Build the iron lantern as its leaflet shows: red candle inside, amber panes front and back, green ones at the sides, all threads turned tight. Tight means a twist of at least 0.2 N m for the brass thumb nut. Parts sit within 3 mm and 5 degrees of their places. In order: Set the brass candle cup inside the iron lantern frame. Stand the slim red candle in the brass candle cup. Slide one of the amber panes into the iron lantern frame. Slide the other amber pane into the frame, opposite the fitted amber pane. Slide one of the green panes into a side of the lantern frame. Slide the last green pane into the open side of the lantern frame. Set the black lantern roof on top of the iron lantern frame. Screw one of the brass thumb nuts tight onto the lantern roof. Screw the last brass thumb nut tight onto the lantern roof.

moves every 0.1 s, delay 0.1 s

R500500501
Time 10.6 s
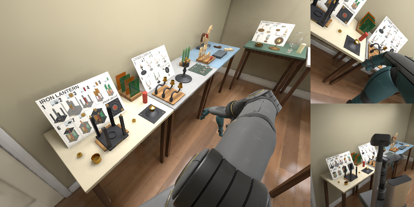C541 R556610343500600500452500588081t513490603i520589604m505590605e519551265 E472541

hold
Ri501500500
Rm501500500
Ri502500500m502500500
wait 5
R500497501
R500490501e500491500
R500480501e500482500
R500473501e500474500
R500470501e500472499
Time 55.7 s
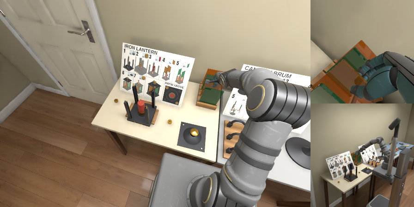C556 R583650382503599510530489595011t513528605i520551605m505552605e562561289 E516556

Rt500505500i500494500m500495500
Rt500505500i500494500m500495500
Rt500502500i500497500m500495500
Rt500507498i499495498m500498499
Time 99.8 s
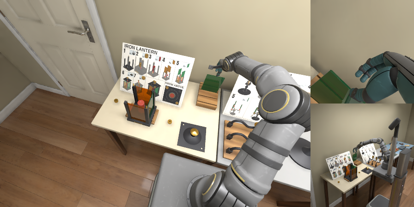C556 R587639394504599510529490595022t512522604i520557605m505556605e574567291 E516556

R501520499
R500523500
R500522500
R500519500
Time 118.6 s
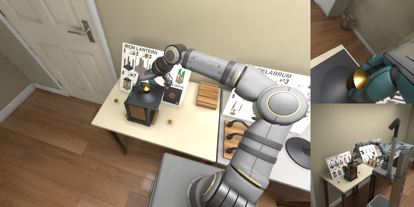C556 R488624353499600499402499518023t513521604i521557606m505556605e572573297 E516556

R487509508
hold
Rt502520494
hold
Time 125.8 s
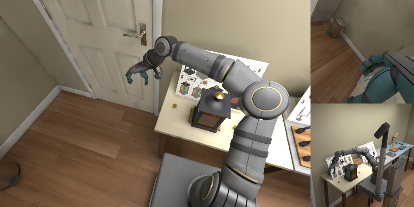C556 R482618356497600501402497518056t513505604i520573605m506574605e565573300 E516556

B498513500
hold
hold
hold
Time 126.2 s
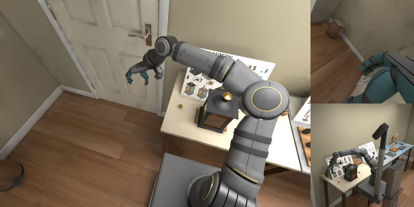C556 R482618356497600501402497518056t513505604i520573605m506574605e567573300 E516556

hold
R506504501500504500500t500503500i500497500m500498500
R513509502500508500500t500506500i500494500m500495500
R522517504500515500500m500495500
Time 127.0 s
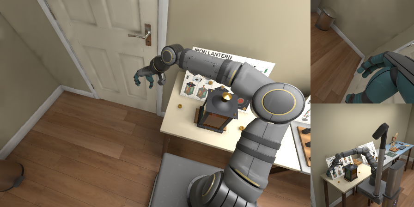C556 R489625358497600502407497537043t513511604i520567605m506568605e571570295 E516556

R535529507499524499500t500506500i500497500m500496500
R535529507499524500500t501515498i499492499m500492499
R535530507499524500500t500499500i500500501m499500500
R534530507500525500500i500502500m500502500
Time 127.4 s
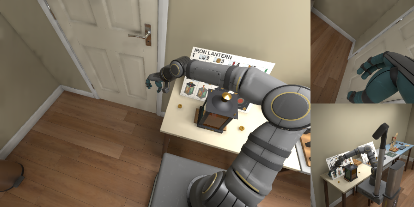C556 R501635360498600502421498561031t513519604i520562605m506562605e572564289 E516556

R534530507500524499500
R534530507500524499500
R534530507500524499500
R534530507500525500500
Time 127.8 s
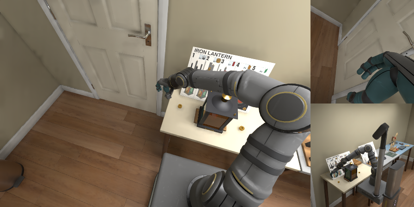C556 R512645363499600501440499580037t513515604i520564605m505564605e567559286 E516556

R533530506500524500500
R533530507500524500500
R533530506499524500500
R533530507500525499500
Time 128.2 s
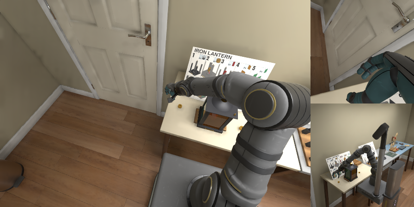C556 R522656365499600501464499593038t513514604i520564605m505564605e556557287 E516556

R533530507500525499500
R532531508500525499500
R531531507500524499500
R525529506500520499500
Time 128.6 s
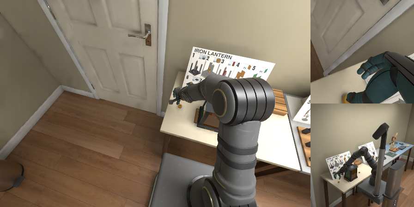C556 R532666367499600500491500600038t513514604i520564605m505564605e541559290 E516556

R518524504500516499500
R511516502500510499500
hold
hold
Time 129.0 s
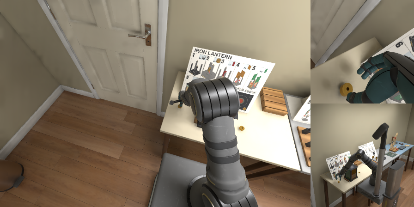C556 R538674368500600500511500599038t513514604i520564605m505564605e532565295 E516556

hold
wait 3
R500500500
R500501500
hold
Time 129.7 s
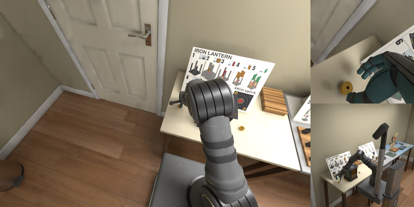C556 R539675368500600500512500599038t513514604i520564605m505564605e530566295 E516556

hold
hold
R501509499
R501519499t500503500i500498500m500498500
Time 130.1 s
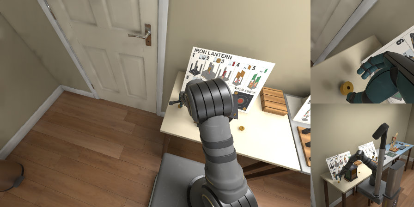C556 R539675368500600500512500599038t513514604i520564605m505564605e530566295 E516556

R501525499t500504500i500499500
R501524499t501514498i500494500m500494499
R501516499t500501500i500499500m500499500
R501508500t501509498i500495499m500495499
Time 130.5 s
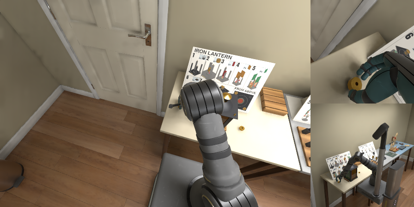C556 R539683368500600500512500599026t513522604i520561605m505560605e528571298 E516556

Rt500495501i500501500m500501501
Rt500499501i500499501m500499501
Rt499501501i500497501m500496501
Rm500495500
Rt500502500i500496500m500497500
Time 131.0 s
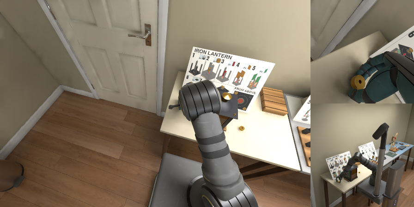C556 R539684368500600500512500599026t513521604i520559606m505559606e528572299 E516556

Rt501512497i499494498m500494498
Rt502524491i499488496m499489495
Rt503528489i498487496m499487494
Rt503524490m499489495
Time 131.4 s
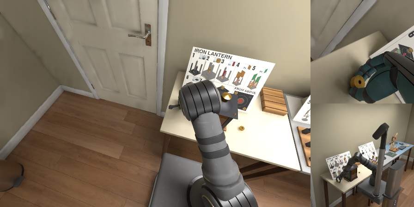C556 R539684368500600500512500599019t513524604i520556605m505555605e528572299 E516556

Rt503523491i498487496m500489495
Rt502521492i499487496m500489496
Rt501519493i499488496m500490496
Rt501518494i499489497m500491497
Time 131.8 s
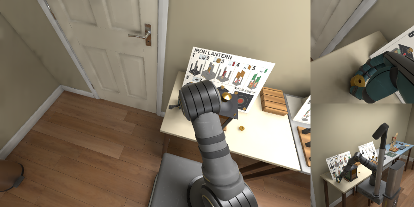C556 R539684368500600500512500599018t514525604i520556605m505555605e528572299 E516556

Rt500516495i499490497m500492497
Rt500514496i499491498m500493498
Rt500513496i498492498
R501499500i498493498m500494498
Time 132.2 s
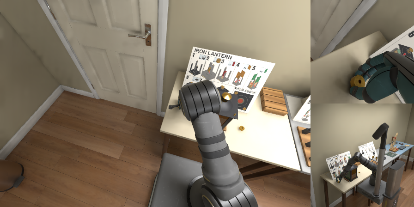C556 R539684368500600500512500599018t513525604i521556605m505555605e528572299 E516556

Rt501512496
Ri499494498m500495498
R501499500i499493498
Rt501515496i499492498m500494498
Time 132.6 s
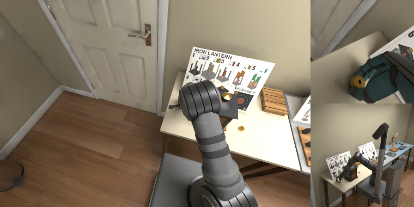C556 R539684368500600500512500599019t513524604i520556605m505555605e528572299 E516556

Rt501517495i499491498m500492497
Ri499490497
R501495500500499500500
R501489500501496500500t501516495i498491497
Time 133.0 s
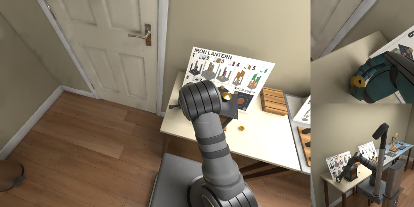C556 R539684368500600500512500599018t513525604i520556605m505555605e528572299 E516556

R501482500500491501500t501515495i498492498m500493497
R500477500500484501500t501512497i498494499m500494498
R501474500500479501500t500509497i499495498m500496498
R501472499500476500500t500511497i499493498m500495498
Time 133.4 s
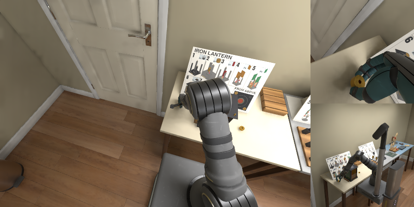C556 R539680368500600500504500600019t513525604i520556605m505555605e534568298 E516556

R502473499500476500500t500512496
R502475499500477500500t501517495i499491498m500493498
R503477500500479500500t502519494i499490497m500492497
R504476501500479500500m500491497
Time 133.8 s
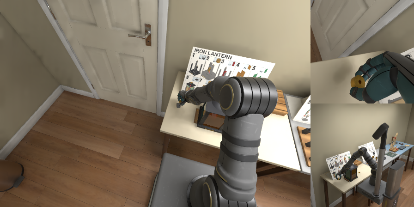C556 R539672367500600499478501597019t512524604i520556605m505555605e553563295 E516556

R506473502501478501500t502517494
R508468503502476501500
R510466503502475502500t501515495i498491498m500492497
R510468501501475502500
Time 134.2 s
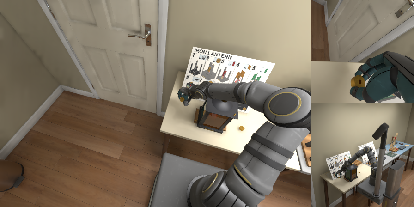C556 R540665367501600499454502589018t513525604i521555605m505555605e581571289 E516556

R511470500501475502500i498492498
R512473499500474501500t501514496m500493498
R513474498500474501500t501513496
R514476498500474500500m500494498
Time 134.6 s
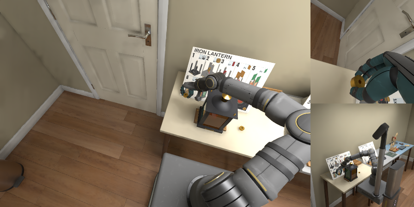C556 R543655368500600500432500573019t512525604i520556606m505555605e596584284 E516556

R516477498500474500500i499493498e509525501
R517478498500475500500t501512497
R518479498500475501500
R519480497500475500500
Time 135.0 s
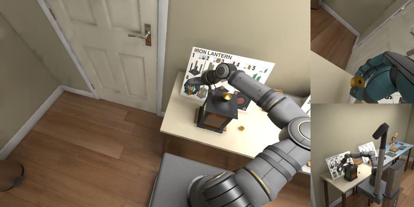C556 R548647367500600500414500550019t512524604i520556606m505555606e600592284 E516556

R519481497500474500500m500495498
R520482497500474500500
R521483497500475500500
R523484497500475500500
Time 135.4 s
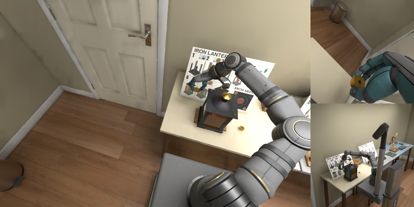C556 R554641366500600500403500523019t512524604i520556605m505555605e599596287 E516556

R523485497500475500500t501511497i499494498
R523486497499475500500
R524487497499475500500t502512497
R524488497500475500500t502513496i499493498
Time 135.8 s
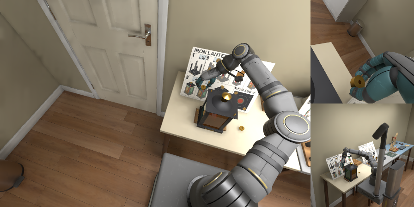C556 R561637365499600500400499499019t512524604i520556605m505555605e595597292 E516556

R525489497500475500500t502514496m500494498
R522491497500478499500t501514496i499492498
R518493497500482499500
R512495498500488499500
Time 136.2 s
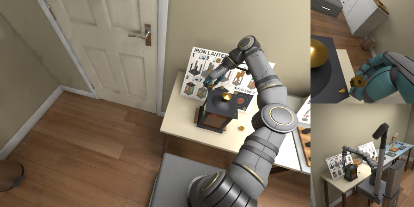C556 R569633364499600500405499468019t513524604i520556605m506555605e588597299 E516556

hold
hold
hold
hold
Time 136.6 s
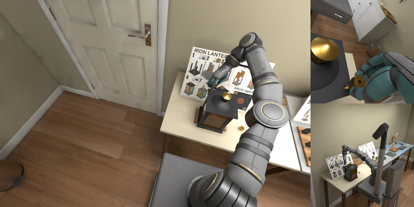C556 R572631364500600500409500458019t513524604i520556605m506555605e584596301 E516556

R500504500
R500508501
R500508501500499500500
R500505500
R500502500
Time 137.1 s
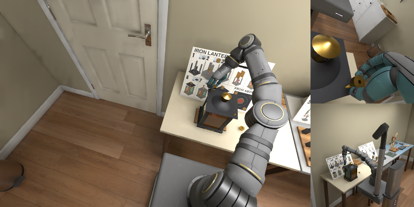C556 R572633364500600500409500458019t513524604i520556605m506555605e584597302 E516556

hold
hold
hold
R500504500
R500509500501501500500
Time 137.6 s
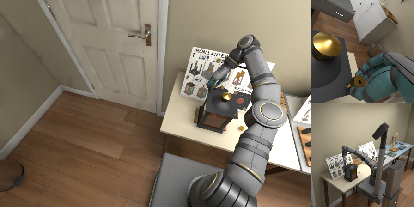C556 R572634364500600500409500457019t513524604i520556605m506555605e584597302 E516556

R500512500
R500512500
hold
R500505500
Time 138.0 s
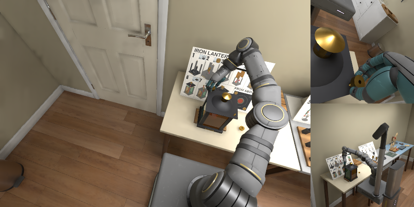C556 R572637364500600500409500458019t513524604i520556605m506555605e586599301 E516556

hold
Rt501512496i498492498
Rm500495498
hold
R501500500500504500500t500511497i499493498e505504498
R501499501499511501500
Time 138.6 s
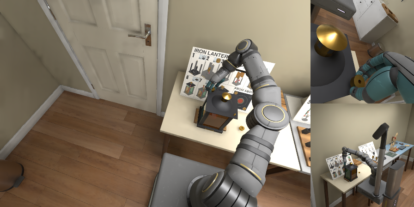C556 R572638364500600500409500458019t513524604i520556605m506555605e586599301 E516556

R501499501499526501500t500513496i499492498
R501500501500544500500
R501500501500558500500
R501500500501566500500e543485437
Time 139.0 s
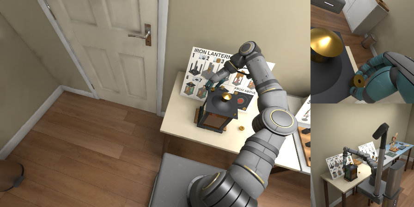C556 R572638364500600500402500480019t513525604i520556605m506555605e593599295 E516556

R501499500501569501500
R500499501501570501500
R500500501501570501500e503451450
R499500501501570502500
